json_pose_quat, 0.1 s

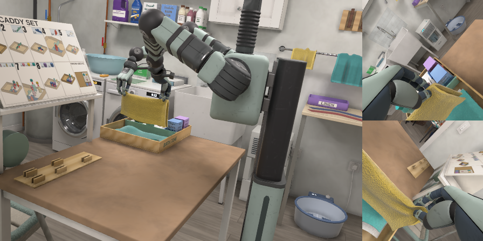R 574 -214 202, 0 -2 -100, 17 98 -2, 0, tips 15 38 102, 19 51 105, 1 45 103, -8 36 47. L 374 -188 210, 0 -1 -100, 18 98 -1, 0, tips 13 -37 102, 18 -50 105, 3 -50 105, -10 -44 102. Base. Camera -5 1128 480, 21 -95 -25, -96 -25 12
{"right": {"position": [0.574, -0.214, 0.202], "rotation": [0.001, -0.088, -0.996, 0.010], "gripper": 0.000, "thumb": [0.015, 0.038, 0.102], "index": [0.019, 0.051, 0.105], "middle": [0.001, 0.045, 0.103], "ring": [-0.008, 0.036, 0.047]}, "left": {"position": [0.374, -0.188, 0.210], "rotation": [0.001, -0.088, -0.996, 0.004], "gripper": 0.000, "thumb": [0.013, -0.037, 0.102], "index": [0.018, -0.050, 0.105], "middle": [0.003, -0.050, 0.105], "ring": [-0.010, -0.044, 0.102]}, "base": [0.000, 0.000, 0.000]}

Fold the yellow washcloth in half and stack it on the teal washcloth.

{"right": {"position": [0.571, -0.221, 0.191], "rotation": [0.000, -0.090, -0.996, 0.015], "thumb": [0.018, 0.064, 0.085], "index": [0.017, 0.032, 0.097], "middle": [0.004, 0.034, 0.095]}, "left": {"position": [0.371, -0.196, 0.203], "rotation": [0.001, -0.090, -0.996, 0.008], "thumb": [0.018, -0.065, 0.084], "index": [0.016, -0.028, 0.095], "middle": [0.004, -0.039, 0.100], "ring": [-0.010, -0.043, 0.102]}}
